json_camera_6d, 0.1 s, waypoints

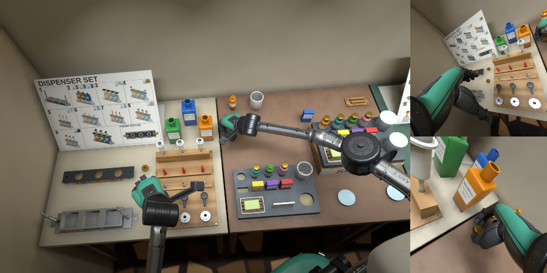R 92 -5 1199, 6 50 86, -55 -70 45, 25, tips 15 28 123, 23 67 125, 6 68 125, -10 40 65, -21 39 59. L -127 176 849, 5 50 87, 53 72 -44, 96, tips 15 12 123, 21 -106 124, 4 -106 125, -13 -107 122, -28 -104 102. Base. Camera 1056, -6 -50 -87
{"right": {"position": [0.092, -0.005, 1.199], "rotation": [-0.832, 0.501, -0.237, -0.551, -0.703, 0.449], "gripper": 0.025, "thumb": [0.015, 0.028, 0.123], "index": [0.023, 0.067, 0.125], "middle": [0.006, 0.068, 0.125], "ring": [-0.010, 0.040, 0.065], "little": [-0.021, 0.039, 0.059]}, "left": {"position": [-0.127, 0.176, 0.849], "rotation": [0.844, -0.484, 0.230, 0.534, 0.721, -0.442], "gripper": 0.096, "thumb": [0.015, 0.012, 0.123], "index": [0.021, -0.106, 0.124], "middle": [0.004, -0.106, 0.125], "ring": [-0.013, -0.107, 0.122], "little": [-0.028, -0.104, 0.102]}, "base": [0.000, 0.000, 0.000]}

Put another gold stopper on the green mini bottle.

{"right": {"position": [0.092, -0.005, 1.199], "rotation": [-0.829, 0.511, -0.225, -0.554, -0.702, 0.448], "gripper": 0.029, "thumb": [0.015, 0.025, 0.124], "index": [0.024, 0.069, 0.125], "middle": [0.006, 0.068, 0.125], "ring": [-0.010, 0.040, 0.066], "little": [-0.021, 0.039, 0.058]}, "left": {"position": [-0.126, 0.176, 0.848], "rotation": [0.843, -0.488, 0.225, 0.534, 0.716, -0.449], "gripper": 0.096, "thumb": [0.015, 0.012, 0.123], "index": [0.021, -0.106, 0.124], "middle": [0.004, -0.106, 0.125], "ring": [-0.013, -0.107, 0.122], "little": [-0.028, -0.104, 0.102]}, "base": [0.000, 0.000, 0.001]}
